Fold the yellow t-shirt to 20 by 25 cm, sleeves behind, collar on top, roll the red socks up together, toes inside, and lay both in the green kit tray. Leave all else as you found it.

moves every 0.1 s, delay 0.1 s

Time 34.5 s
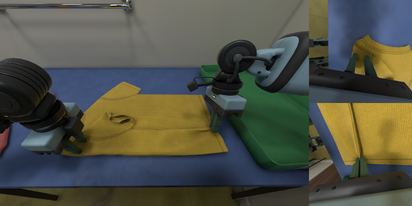C545 R547581299500594466499534594002e613529278 L444582287500600500499500600023e371536264 E500545

R500499501e499496500 L500494500
R500498502 L500491501
R500497502 L500490501
R500497503 L500490501
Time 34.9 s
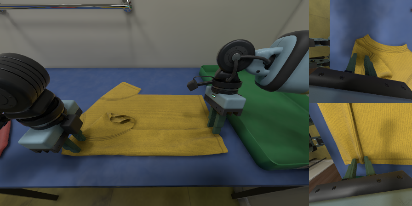C545 R547581299500594465499535594023e612528278 L444580287500600500499500600023e371535264 E500545

R499496504 L500490503
R499494504 L501490508500502500500
R500491505 L503490515500505500500
R500489506 L505490525500506500500
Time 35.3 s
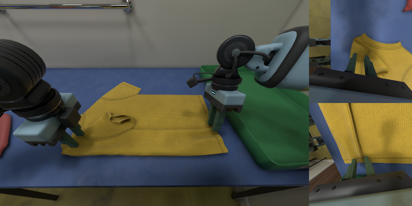C545 R547579301500594465499535594023e611527279 L444575290500600500502500600023e372534265 E500545

R500489507 L506490534500506500500
R500491508 L508491540500507500500
R500494509501500500500 L509493542500507500500e520496519
R500497513504500500500 L509496542500508500500e520497518
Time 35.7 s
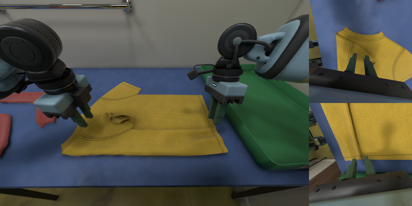C545 R547574304500594465499535594023e610526279 L447571304500600499512500599023e378533271 E500545

R501500517506500500500 L509499539500508500500e522498518
R501501522507500500500 L509501538501508500500e522499517
R501501525508500500500 L510502539501509500500e524498517
R501501527508501500500 L511503539501509500500
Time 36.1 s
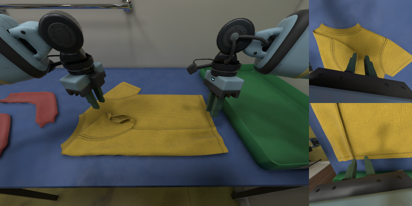C545 R547574312500596474499526596023e608525280 L451570321500600499523501597023e387531279 E500545

R501501529508500500500 L512503539501509500500
R501502530508500500500 L511504539501509500500
R501502529508500500500 L511504538501509500500
R501502527508500500500e494498503 L511505535501509500500
